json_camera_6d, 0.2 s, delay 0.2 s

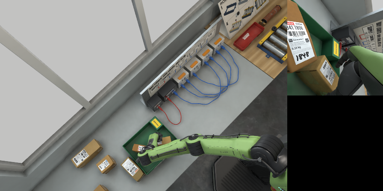R 105 279 1528, 64 19 75, -15 -92 36, 49, tips 15 3 124, 15 91 125, 7 43 74, -10 40 66. Base. Camera 1621, -15 -33 -93
{"arm": {"position": [0.105, 0.279, 1.528], "rotation": [-0.756, 0.346, 0.555, -0.153, -0.918, 0.365], "gripper": 0.049, "thumb": [0.015, 0.003, 0.124], "index": [0.015, 0.091, 0.125], "middle": [0.007, 0.043, 0.074], "ring": [-0.010, 0.040, 0.066]}, "base": [0.000, 0.000, 0.000]}

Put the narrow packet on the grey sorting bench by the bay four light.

{"arm": {"position": [0.108, 0.286, 1.546], "rotation": [-0.784, 0.349, 0.513, -0.179, -0.919, 0.351], "gripper": 0.049, "thumb": [0.015, 0.003, 0.125], "index": [0.015, 0.091, 0.125], "middle": [0.007, 0.043, 0.074], "ring": [-0.010, 0.040, 0.065]}, "base": [0.000, 0.000, 0.000]}
